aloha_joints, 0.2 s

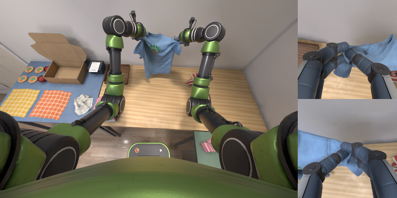R joints 7 34 105 52 -92 92, 733 -190 400, 71 11 -69, 2 -99 -14, 0, tips 0 -5 145, 12 -3 144, -12 6 147. L joints -9 37 105 38 -87 102, 732 50 429, 71 -10 -69, -1 -99 13, 0, tips 0 4 146, 12 -6 146, -12 -6 147. Torso joints 667. Base. Head 0 63. Camera 99 -1 852, 45 0 -89, 0 -100 0
[-0.160, 0.639, 1.838, 0.667, -1.525, 1.780, 0.00, 0.000, 0.004, 0.146, 0.012, -0.006, 0.146, -0.012, -0.006, 0.147, 0.129, 0.585, 1.828, 0.901, -1.605, 1.610, 0.00, 0.000, -0.005, 0.145, 0.012, -0.003, 0.144, -0.012, 0.006, 0.147, 0.667, 0.000, 0.000, 0.000, 0.001, 1.099]

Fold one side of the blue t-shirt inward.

[-0.160, 0.639, 1.839, 0.666, -1.525, 1.780, 0.00, 0.000, -0.028, 0.124, 0.012, 0.018, 0.133, -0.012, 0.018, 0.133, 0.129, 0.585, 1.828, 0.901, -1.605, 1.610, 0.00, 0.000, 0.023, 0.126, 0.012, -0.019, 0.133, -0.012, -0.020, 0.133, 0.667, 0.000, 0.000, 0.000, 0.001, 1.099]
